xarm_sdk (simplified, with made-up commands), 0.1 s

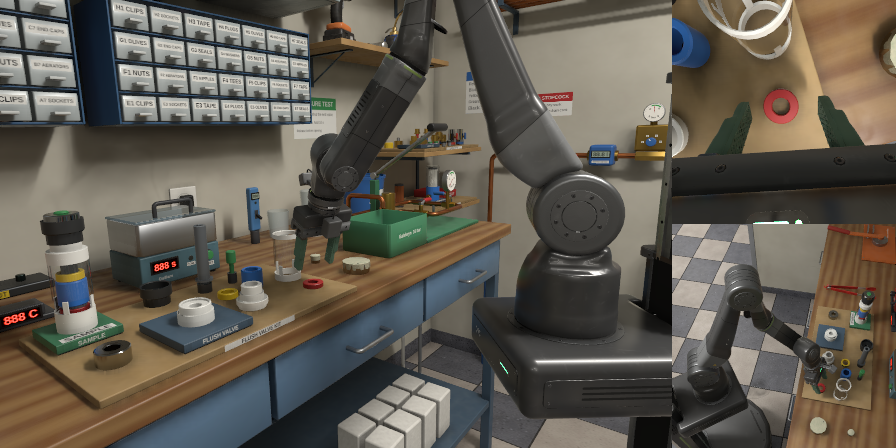R 465 -226 68, 20 -27 -94, -81 -59 0, 65. Base. Camera 409 684 321, 1 -98 -19, -100 0 -3
arm.set_servo_cartesian([464.7, -225.8, 67.6, 180.0, -19.9, -53.6])
arm.set_gripper_position(501)
base.move(0.0, 0.0, 0.0)

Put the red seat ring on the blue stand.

arm.set_servo_cartesian([469.5, -225.5, 59.8, 180.0, -21.0, -60.1])
